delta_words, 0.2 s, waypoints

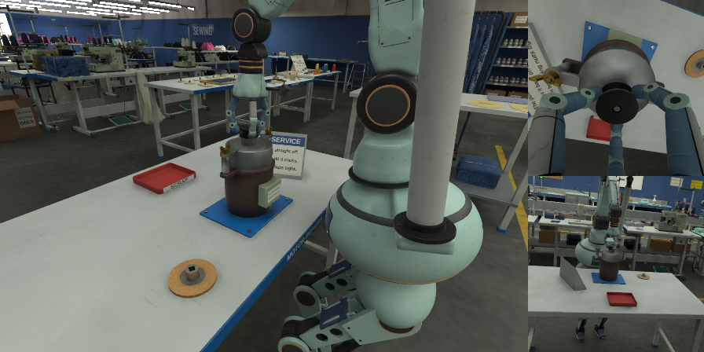R -33 218 734, -1 100 0, -75 -1 -66, 46, tips 0 -30 146, 28 16 146, -27 16 146. Base. Camera 467, 1 44 90, 100 -3 0

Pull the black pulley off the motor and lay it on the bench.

R right 1 up 21 near 1 tipaway 0 close 15t500536480i457476469m542476469 B500500500
